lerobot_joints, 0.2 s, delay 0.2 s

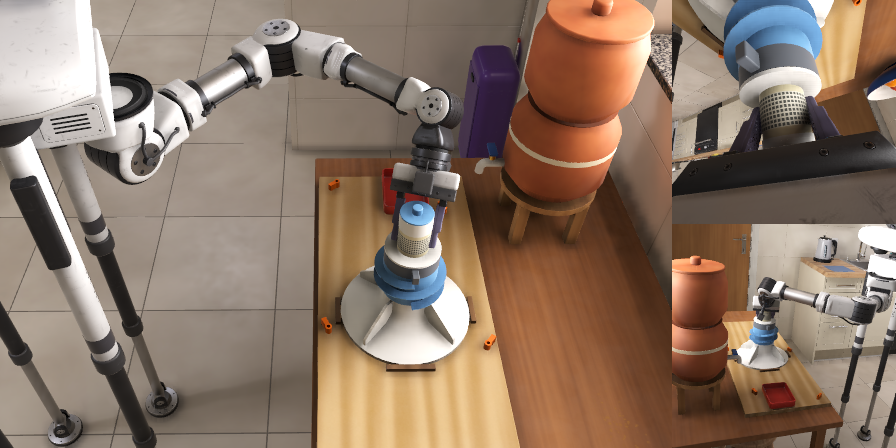R joints -34 96 88 94 46 74 -112, 688 -244 231, -36 -56 -75, 84 -54 0, 55. Torso joints 623. Camera 326 -967 1078, 20 67 -72, 96 -29 1
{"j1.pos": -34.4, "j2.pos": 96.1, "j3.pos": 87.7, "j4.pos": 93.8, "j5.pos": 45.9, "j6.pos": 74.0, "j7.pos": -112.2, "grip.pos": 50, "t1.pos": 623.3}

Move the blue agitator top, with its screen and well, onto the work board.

{"j1.pos": -34.1, "j2.pos": 96.5, "j3.pos": 87.4, "j4.pos": 93.3, "j5.pos": 45.3, "j6.pos": 74.6, "j7.pos": -112.4, "grip.pos": 42, "t1.pos": 623.3}
